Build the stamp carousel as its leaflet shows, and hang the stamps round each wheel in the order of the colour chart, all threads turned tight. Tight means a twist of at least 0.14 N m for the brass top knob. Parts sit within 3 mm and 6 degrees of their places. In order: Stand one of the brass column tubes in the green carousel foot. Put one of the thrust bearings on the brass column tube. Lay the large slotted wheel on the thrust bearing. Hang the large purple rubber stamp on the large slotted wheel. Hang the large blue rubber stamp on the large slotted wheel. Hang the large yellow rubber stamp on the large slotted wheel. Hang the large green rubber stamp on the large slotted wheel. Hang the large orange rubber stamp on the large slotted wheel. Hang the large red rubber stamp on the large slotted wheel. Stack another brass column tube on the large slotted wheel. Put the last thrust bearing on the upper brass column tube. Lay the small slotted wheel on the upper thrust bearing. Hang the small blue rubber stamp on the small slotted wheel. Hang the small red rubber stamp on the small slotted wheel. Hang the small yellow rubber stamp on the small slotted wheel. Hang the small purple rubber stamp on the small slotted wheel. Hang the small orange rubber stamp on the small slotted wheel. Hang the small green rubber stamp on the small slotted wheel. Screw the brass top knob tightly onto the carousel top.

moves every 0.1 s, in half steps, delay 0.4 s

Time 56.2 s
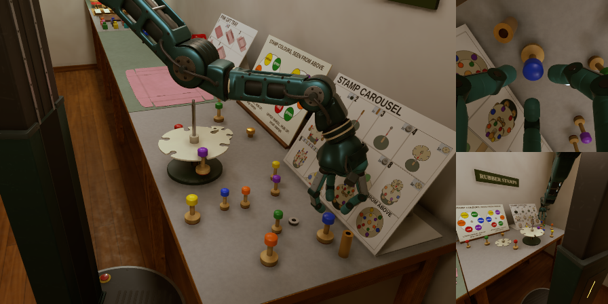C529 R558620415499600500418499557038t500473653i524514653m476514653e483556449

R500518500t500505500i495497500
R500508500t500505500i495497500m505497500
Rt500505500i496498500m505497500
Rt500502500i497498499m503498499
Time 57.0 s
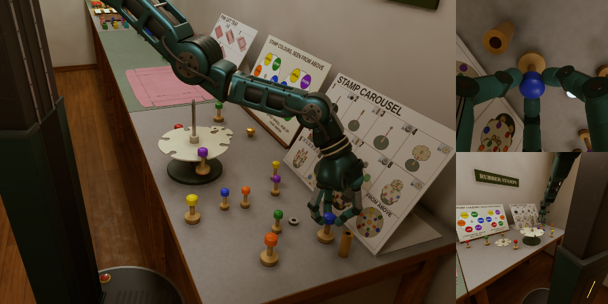C529 R558629415499600500418499557024t500480653i517510653m482510653e485554449

R480440526500504500500
R467432543500506500500
R453434558500508500500
R448440568500508500500
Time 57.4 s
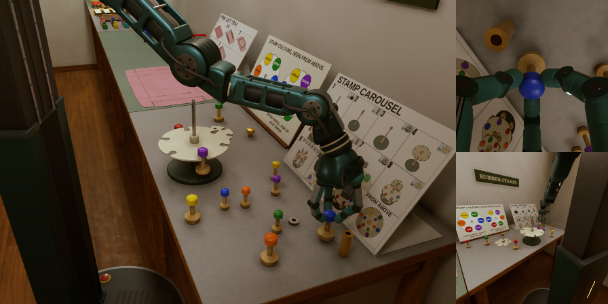C529 R558626415499600500418499557022t500481652i516509652m484510652e484555449

R442452574501508502500
R440464580501510502500
R440476582501510502500
R438486583501508502500
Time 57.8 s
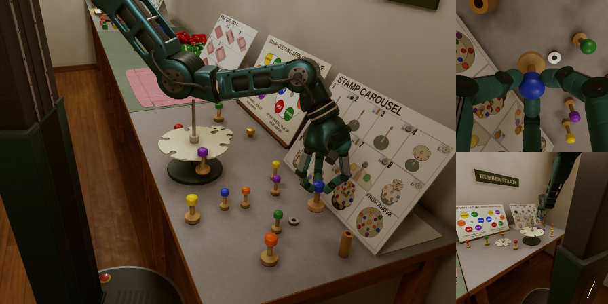C529 R550613425500600500421501561022t500481652i516509652m484510652e476565455

R435492586501508502500
R433496584501508502500
R435502583501508502500
R436510584501508502500
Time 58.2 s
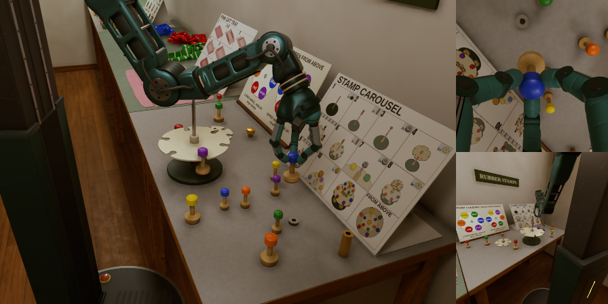C529 R538605442501600500425501566022t500481652i516509652m484510652e466573464

R436518584501510502500
R438526579501510502500
R447534567501508502500
R457540553501506502500
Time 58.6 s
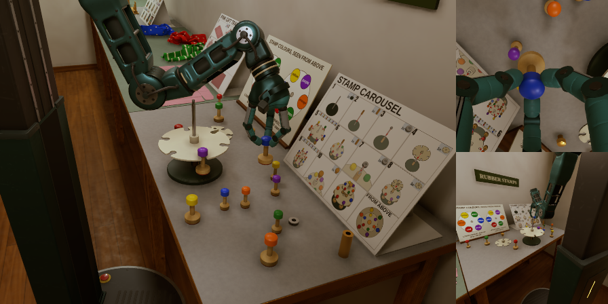C529 R524605460501600500429501570022t500481652i516509652m484510652e455579472

R469538537501504502500
R479528524501504502500
R491514512
hold
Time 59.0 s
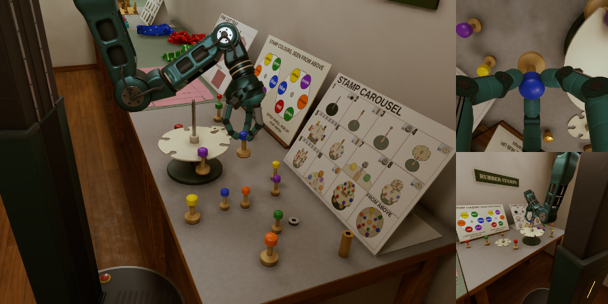C529 R512611475501600500433501575022t500481652i516509652m484510652e443582477

hold
hold
R488500500498500504500t500511495i485491492m513491493
R476500503496500505500t500512495i484490491m515491492
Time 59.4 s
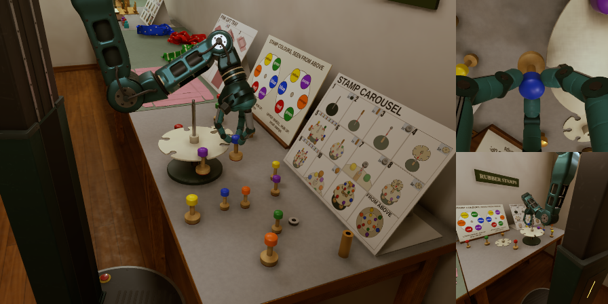C529 R508616480500600500435500576022t500481652i516509652m484510652e438583477

R468500505i484490491m515490492
R466500506498500501500i484490491m515490492
R470502504i484490491
R477504500i484490491m515491492
R484508489i484490491m514491492
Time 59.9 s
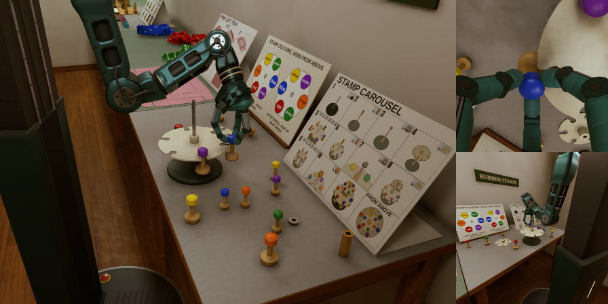C529 R505616480498600499435500576021t500481651i516509652m484509652e437584477

R490510476
R486506464t500511495i485490491
R480502458
R475500461
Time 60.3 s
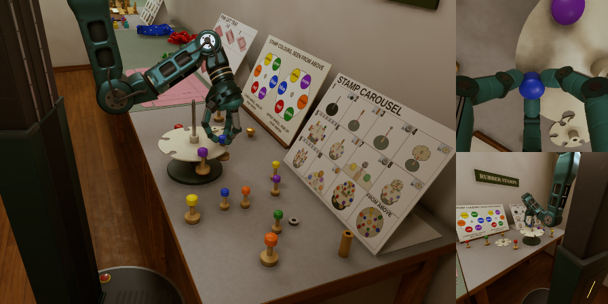C529 R499617481498600498435500576021t500481652i516509652m484509652e431584476

R470500465
R471500471
R475500478
R484504489
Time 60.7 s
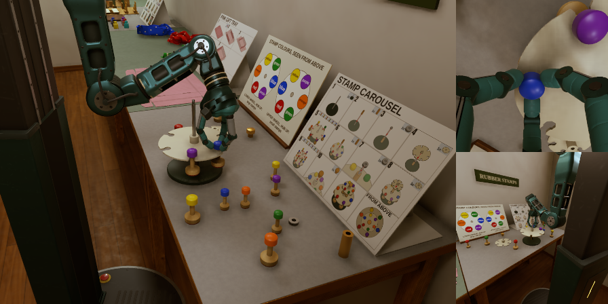C529 R495618473498600498435500576021t500481652i516509652m484509652e426584474

R493506497
R500506500
hold
hold
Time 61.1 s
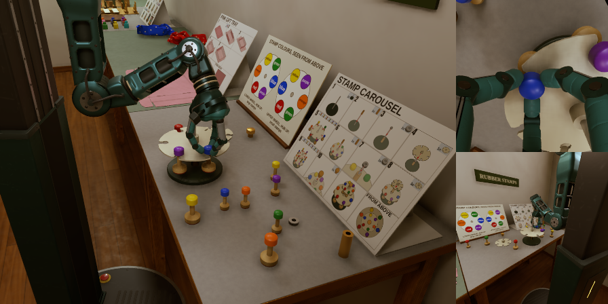C529 R489618468498600498435500576021t500481652i516509652m484509652e419584473

hold
Rt500506498i492495496m507495497
Rt500501500i499500500m501500500
Rt500499500i501500500m499500500
Rt500499500i501501500m499501500
Rt500498499i501501499m498501499
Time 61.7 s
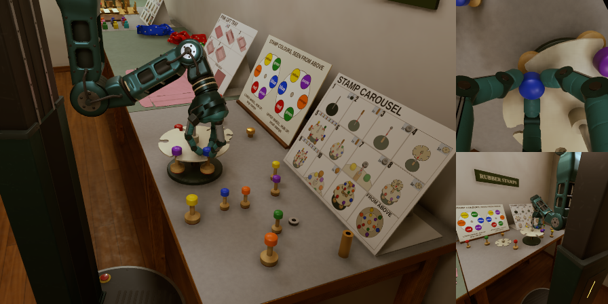C529 R489619467498600498435500576021t500481652i516509652m484509652e418584473

Rt500497499i502501499
Ri503501500m497501500
Rt500498500i503502500
R500488500t500499501
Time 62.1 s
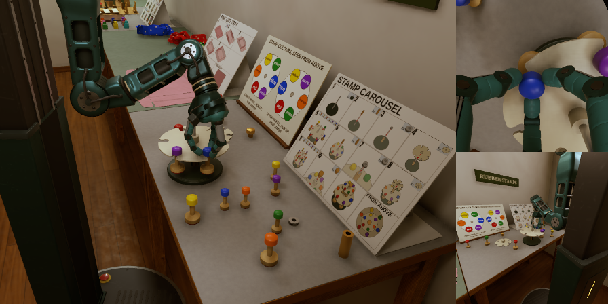C529 R489619467498600498435500576025t500479652i518510652m482510652e418584473

R500468500t500499501m498501501
R499458491t500497501i503501501m497502501
R495462475502500499500
R490478452503500498500m498501500
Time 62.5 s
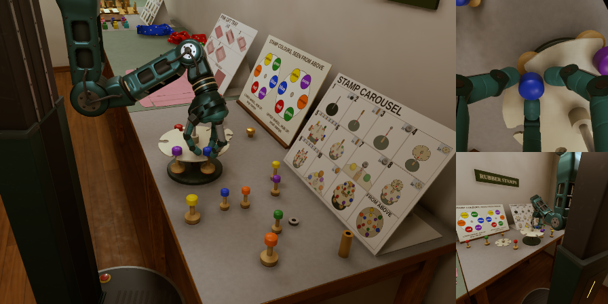C529 R489619468498600498435500576031t500476651i520512652m480512652e418584473

R487496427
R482512408501500497500
R482524399
R481532402
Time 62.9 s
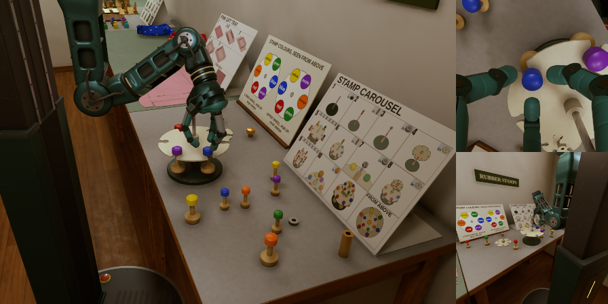C529 R489611464498600499435500576036t500473652i523513652m477513653e420584473

R482534408
R487532424
R491524445
R494514466
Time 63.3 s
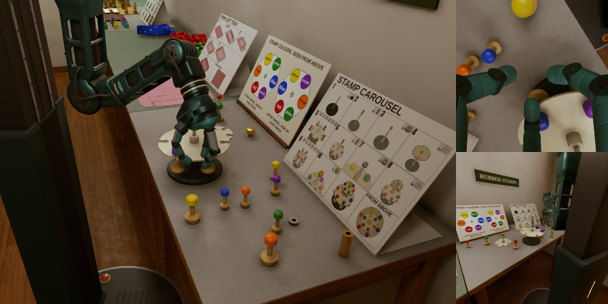C529 R485614445500600501435499576037t500473652i523513653m476514652e417584475

R496506486
hold
R500500500500500500500
hold
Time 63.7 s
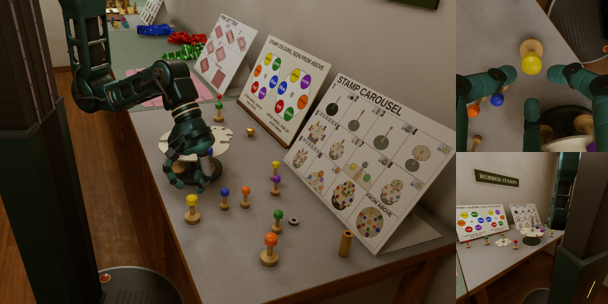C529 R482620430500600501435499576037t500473652i523513653m476514652e418584477

R500500500
R500508500
R501520502
R499530503
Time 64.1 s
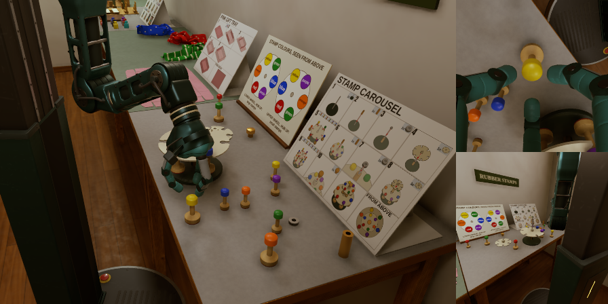C529 R482620429500600500435500576037t500473652i523513653m476514652e419584477

R498536501
R500534500t500505500i496497500m504497500
R500524500
R500512500t500505500i495497500m504497500
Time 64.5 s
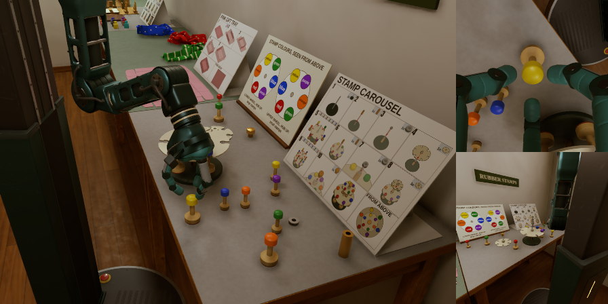C529 R482623429500600500435500576037t500473652i523513653m476514652e418584477

Rt500505500i495497500m505497500
Rt500505500
Rt500502499i497498499m503498499
Rt500505497i493496496m507496496
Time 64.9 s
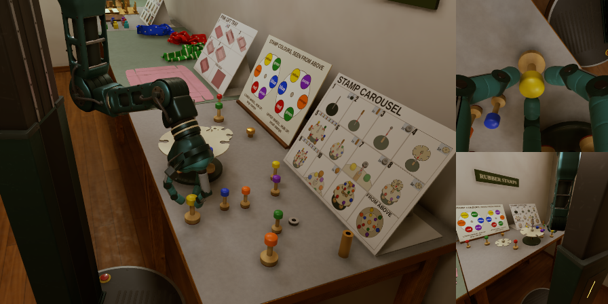C529 R482629429500600500435499576029t500477653i520511653m480512653e417584478

R502488503t500508496i489494494m511494494
R504466507500498500500
R514446520500496500500
R526434540500494500500
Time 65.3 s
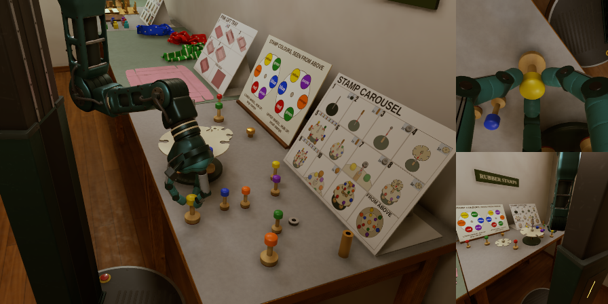C529 R482629429500600500435500576024t500480653i517510653m482510653e417584479

R538432559500492500500
R544436574500492500500
R546444582501494502500
R548450588503494501500
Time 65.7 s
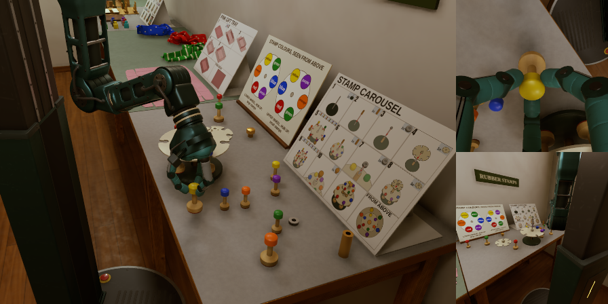C529 R484621432500600500434500575022t500481652i516509652m483510652e418584478

R546458593502492499500
R542468598500492500500
R537476601501494502500
R532484604503494501500
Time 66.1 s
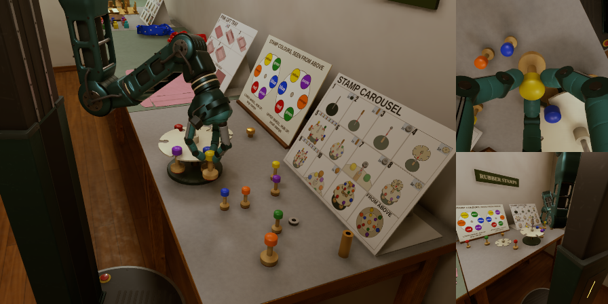C529 R493608448500600500430500571022t500481652i516509652m483510652e424585473

R527490607503492501500
R521496609502492499500
R513504608502494499500
R506512608502492499500
